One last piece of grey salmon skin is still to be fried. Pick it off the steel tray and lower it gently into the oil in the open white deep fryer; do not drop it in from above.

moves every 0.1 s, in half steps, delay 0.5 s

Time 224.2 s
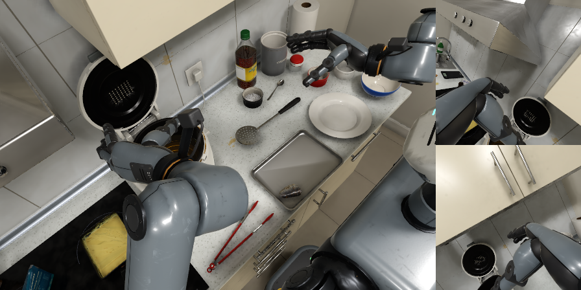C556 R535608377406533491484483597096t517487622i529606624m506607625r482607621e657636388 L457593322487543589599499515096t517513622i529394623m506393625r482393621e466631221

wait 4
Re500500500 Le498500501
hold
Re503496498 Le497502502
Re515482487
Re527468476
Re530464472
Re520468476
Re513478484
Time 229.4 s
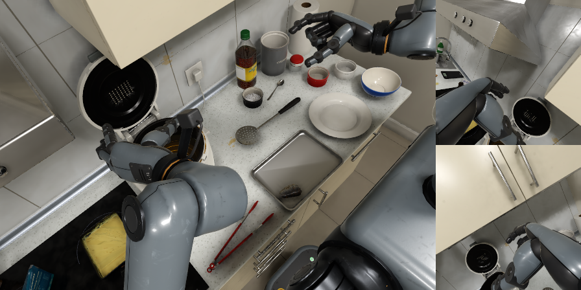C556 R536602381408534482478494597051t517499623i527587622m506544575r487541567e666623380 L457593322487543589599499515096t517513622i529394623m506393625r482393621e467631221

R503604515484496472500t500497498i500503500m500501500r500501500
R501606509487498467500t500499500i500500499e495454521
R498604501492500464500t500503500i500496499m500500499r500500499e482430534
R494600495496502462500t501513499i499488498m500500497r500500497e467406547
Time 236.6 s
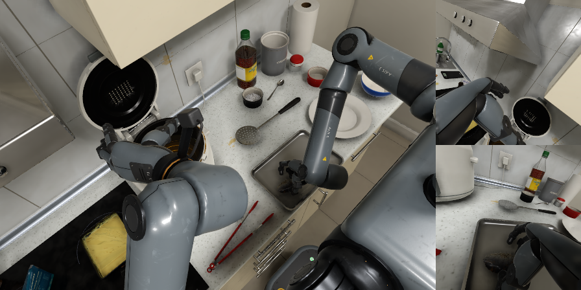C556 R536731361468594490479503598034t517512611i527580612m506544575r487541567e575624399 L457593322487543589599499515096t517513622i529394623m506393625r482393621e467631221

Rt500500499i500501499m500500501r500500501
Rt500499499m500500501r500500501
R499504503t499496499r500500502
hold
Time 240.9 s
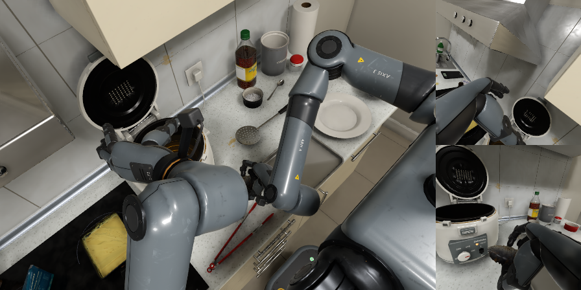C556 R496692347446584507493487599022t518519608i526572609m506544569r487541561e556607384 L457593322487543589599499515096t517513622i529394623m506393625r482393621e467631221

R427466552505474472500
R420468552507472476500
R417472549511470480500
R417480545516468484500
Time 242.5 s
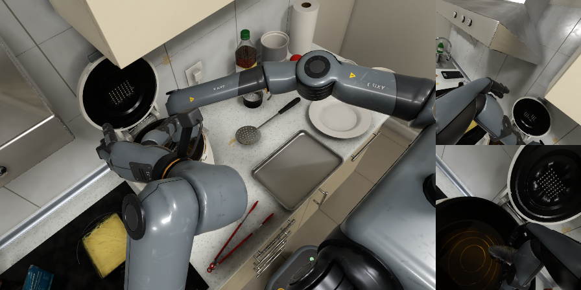C556 R443691383508598517426494567022t518519608i526572609m506544569r487541561e542620366 L457593322487543589599499515096t517513622i529394623m506393625r482393621e467631221

R500520500502498499500
hold
hold
hold
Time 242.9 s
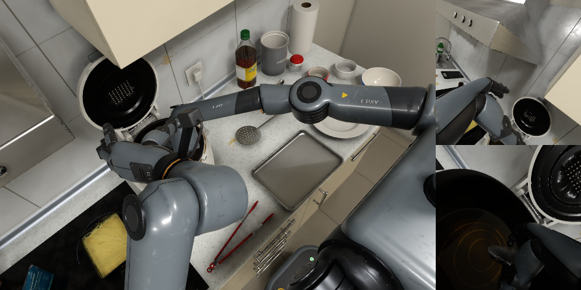C556 R442703384511597520423495563022t518519608i526572609m506544569r487541561e541630361 L457593322487543589599499515096t517513622i529394623m506393625r482393621e467631221

Rt500501500i500499500
Rt500501500i500499500
Rt500499500i500501500
Rt500498500i500502500
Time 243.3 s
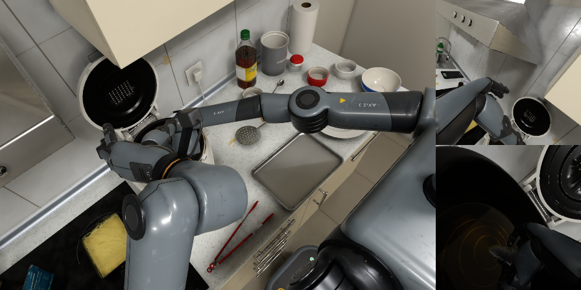C556 R442707384511597521422495562022t518519608i526572609m506544569r487541561e541632359 L457593322487543589599499515096t517513622i529394623m506393625r482393621e467631221

Rt500497500i500503500
Rt500496500i500504500m500500501r500500501
Rm500500503r500499503
Ri500502500m500500504r500499504
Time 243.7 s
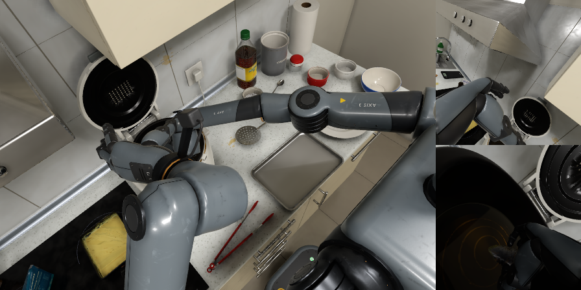C556 R442707384511597521422495562022t517519608i526572609m506544569r487541561e541632359 L457593322487543589599499515096t517513622i529394623m506393625r482393621e467631221

Ri500501500m500500504r500499504
Rm500500503r500500503
hold
hold
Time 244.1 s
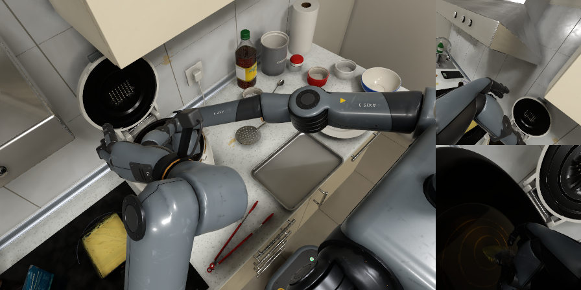C556 R442707384511597521422495562027t517516608i527576609m506544570r487541561e541632359 L457593322487543589599499515096t517513622i529394623m506393625r482393621e467631221

R503478501497502502500
R504452499491504508500e521474559
R512424499485506513500e539464585
R522406497478508517500e550456594
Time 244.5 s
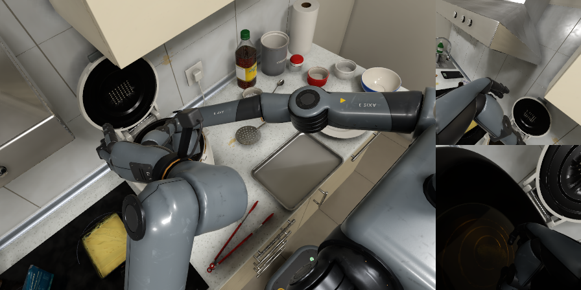C556 R442707384511597521422495562029t517515608i527577609m506544574r487540566e541632359 L457593322487543589599499515096t517513622i529394623m506393625r482393621e467631221

R531408496474508522500e556450590
R539418493471510522500e566462583
R543432488470510523500e568478572
R544444487470510523500
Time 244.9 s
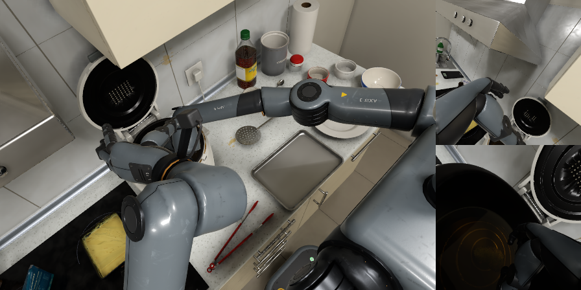C556 R442702383508598518423495564029t517515608i527577609m506544575r487540566e543629365 L457593322487543589599499515096t517513622i529394623m506393625r482393621e467631221

R547454487471510522500
R549462486471510522500
R550466485470510523500
R552472484470510523500
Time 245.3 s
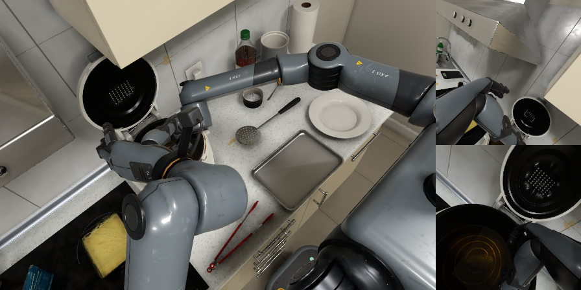C556 R448683382493600501428494569029t517515608i527577609m506544575r487540566e555620384 L457593323487543589599499515096t517513622i529394623m506393625r482393621e467631221

R555478484471510522500
R555482484471510522500
R554484483470510523500
R554486483470510523500
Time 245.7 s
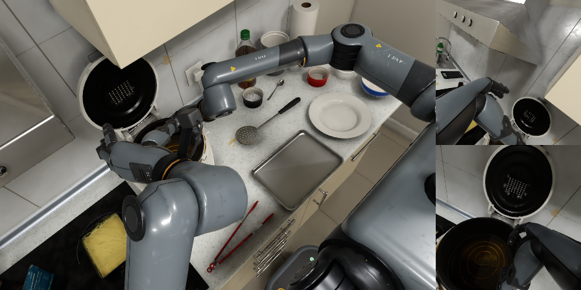C556 R458671378472594480435497576029t517515608i527577609m506544575r487540566e574618399 L457593322487543589599499515096t517513622i529394623m506393625r482393621e467632221

R552490484473508521500
R545494484478506517500
R534496489483506514500
R523498491488504511500
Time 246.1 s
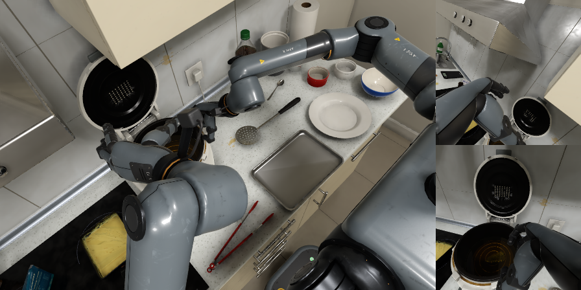C556 R469666374454581464441503581029t517515608i527577609m506544575r487540566e591621405 L457593322487543589599499515096t517513622i529394623m506393625r482393621e467631221

R511498495493502505500
R503500498
hold
R500500500
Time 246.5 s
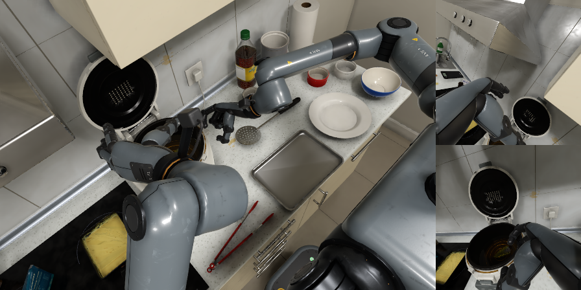C556 R479663370441566454445509583029t517515608i527577609m506544575r487540566e604625406 L458593322487543589599499515096t517513622i529394623m506393625r482393621e467631221

hold
hold
hold
hold
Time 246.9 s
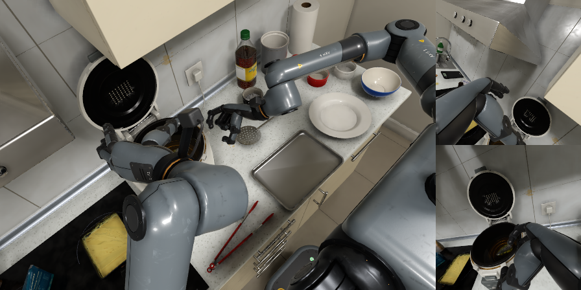C556 R482663369438562452446511584029t517515608i527577609m506544575r487540566e606626406 L457593322487543589599499515096t517513622i529394623m506393625r482393621e467631221

hold
hold
hold
hold
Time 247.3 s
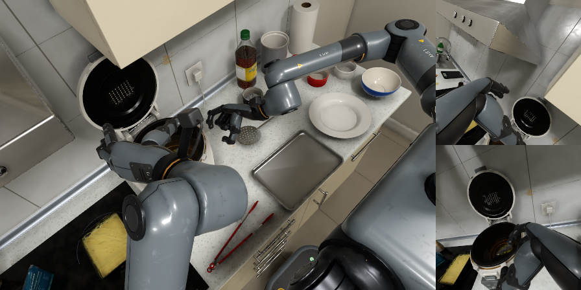C556 R482663369438562452446511583029t517515608i527577609m506544575r487540566e606626406 L457593322487543589599499515096t517513622i529394623m506393625r482393621e467631221

hold
hold
hold
hold
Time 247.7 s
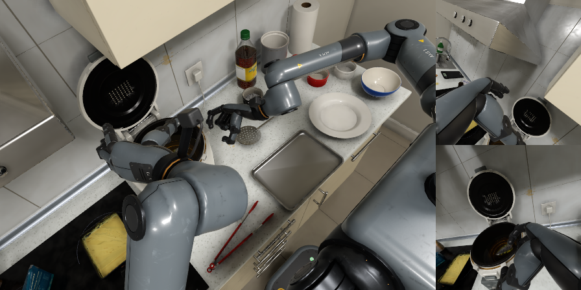C556 R481663369438562452446511583029t517515608i527577609m506544575r487540566e606626406 L457593322487543589599499515096t517513622i529394623m506393625r482393621e467631221

hold
hold
hold
hold
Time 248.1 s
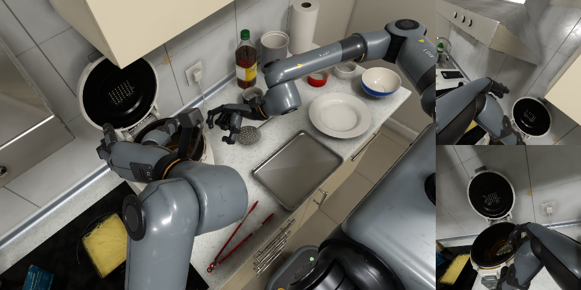C556 R481663369438562452446511583029t517515608i527577609m506544575r487540566e606626406 L457593322487543589599499515096t517513622i529394623m506393625r482393621e467631221

hold
hold
hold
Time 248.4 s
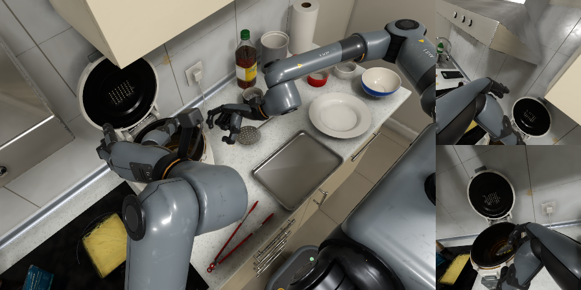C556 R481663369438562452446511583029t517515608i527577609m506544575r487540566e606626406 L457593322487543589599499515096t517513622i529394623m506393625r482393621e467631221

hold
hold
hold
hold
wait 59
done
